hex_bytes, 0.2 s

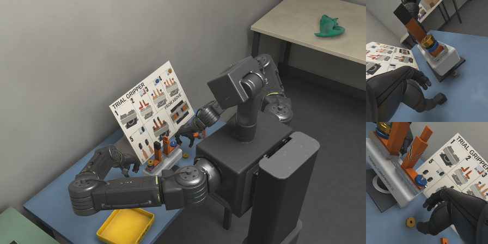R 1 1190 1249, 0 100 0, -93 0 38, 33, tips 12 16 104, 19 62 106, 5 62 106, -8 34 55, -18 33 50. L -217 1209 1099, 0 100 0, -58 0 -81, 28, tips 12 -19 104, 20 -60 105, 6 -59 105, -8 -34 55, -18 -33 49. Base. Camera 2035, 0 65 76, 100 1 0

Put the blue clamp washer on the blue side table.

88E84D6427F67FE838968800800800800800800800800800800800800800800800800800800800800800A6A800800800800800800800800800800800800800800800800800800
